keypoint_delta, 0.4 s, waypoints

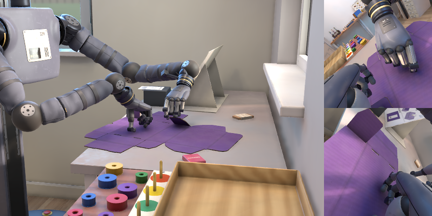R -79 436 1439, 15 98 -10, 60 -2 80, 31, tips 15 15 107, 16 79 108, 6 43 74, -10 40 66, -21 39 60. L 37 398 1456, -7 99 -15, 45 16 88, 30, tips 16 -16 108, 16 -79 108, 6 -43 74, -10 -40 66, -22 -39 60. Base. Camera 436, 0 24 97, 100 0 0

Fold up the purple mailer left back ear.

R502518500492499493499501502t500498503i498508504m500500500r500500500l500500500 L502535501493500485490489479t500502500i500500500m500500500l500500500 B500500501
